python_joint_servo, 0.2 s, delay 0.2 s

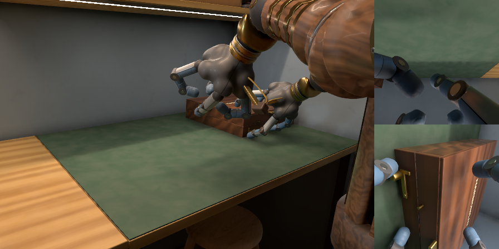R joints 1 -26 1 114 15 -34 25, 558 -224 68, 81 11 -57, 51 -61 61, 144, tips 0 -84 179, 79 0 179, 0 79 179, -79 0 179. L joints -12 -39 -22 138 -38 -69 -6, 374 115 158, 64 11 -76, -65 60 -46, 15, tips 0 0 179, 34 0 132, 0 -34 132, -34 0 132. Torso joints 528. Base. Camera -223 471 324, 84 -46 -28, -47 -88 3
right.servo_j([0.011, -0.462, 0.026, 1.995, 0.256, -0.593, 0.430])
right.gripper.move(0.144)
right.move_thumb(0.000, -0.084, 0.179)
right.move_index(0.079, 0.000, 0.179)
right.move_middle(0.000, 0.079, 0.179)
right.move_ring(-0.079, 0.000, 0.179)
left.servo_j([-0.215, -0.682, -0.383, 2.415, -0.670, -1.200, -0.100])
left.gripper.move(0.015)
left.move_thumb(0.000, 0.000, 0.179)
left.move_index(0.034, 0.000, 0.132)
left.move_middle(0.000, -0.034, 0.132)
left.move_ring(-0.034, 0.000, 0.132)
torso.move(0.528)
base.move(0.000, 0.000, 0.000)

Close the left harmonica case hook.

right.servo_j([0.010, -0.461, 0.031, 2.009, 0.256, -0.607, 0.427])
right.gripper.move(0.129)
right.move_thumb(0.000, -0.075, 0.179)
right.move_middle(0.000, 0.080, 0.179)
right.move_ring(-0.080, -0.001, 0.179)
left.move_thumb(0.000, 0.001, 0.178)
left.move_index(0.035, 0.000, 0.132)
left.move_middle(0.000, -0.035, 0.132)
